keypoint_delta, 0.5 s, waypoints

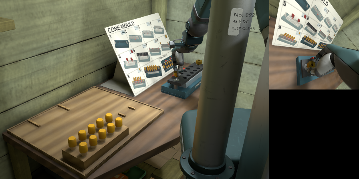R 175 411 1005, 1 100 -2, -21 2 98, 12, tips 15 28 124, 15 65 125, 7 45 63. Base. Camera 515, 0 44 90, 100 -1 0

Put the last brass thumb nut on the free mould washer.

R500503500497500512502500488t502515496i502485495m500500500 B500500500
